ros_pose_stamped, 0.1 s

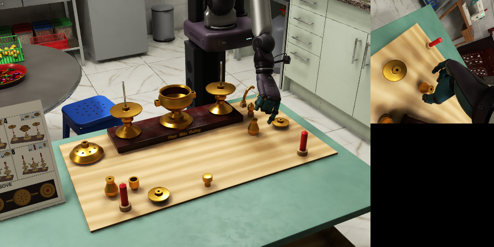R 582 -97 87, -13 -26 -96, 99 1 -13, 45, tips 15 6 124, 15 88 126, 7 43 74, -10 40 66, -21 39 59. Base. Camera 1683 -828 809, -80 32 -50, 39 92 -3
pose: {position: {x: 0.5821, y: -0.0966, z: 0.0865}, orientation: {x: 0.689, y: 0.710, z: -0.138, w: 0.045}}
gripper: {position: 0.0445}
thumb: {thumb_x: 0.0153, thumb_y: 0.0060, thumb_z: 0.1244}
index: {index_x: 0.0153, index_y: 0.0877, index_z: 0.1256}
middle: {middle_x: 0.0065, middle_y: 0.0434, middle_z: 0.0742}
ring: {ring_x: -0.0102, ring_y: 0.0404, ring_z: 0.0658}
little: {little_x: -0.0213, little_y: 0.0389, little_z: 0.0594}
base: {forward: 0.0000, left: 0.0000, turn_left: 0.000}

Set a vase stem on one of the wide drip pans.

pose: {position: {x: 0.5800, y: -0.1037, z: 0.0877}, orientation: {x: 0.675, y: 0.734, z: -0.076, w: -0.009}}
gripper: {position: 0.0443}
thumb: {thumb_x: 0.0153, thumb_y: 0.0061, thumb_z: 0.1244}
index: {index_x: 0.0153, index_y: 0.0878, index_z: 0.1256}
middle: {middle_x: 0.0057, middle_y: 0.0430, middle_z: 0.0738}
ring: {ring_x: -0.0102, ring_y: 0.0406, ring_z: 0.0653}
little: {little_x: -0.0210, little_y: 0.0389, little_z: 0.0594}
base: {forward: 0.0001, left: -0.0001, turn_left: 0.000}
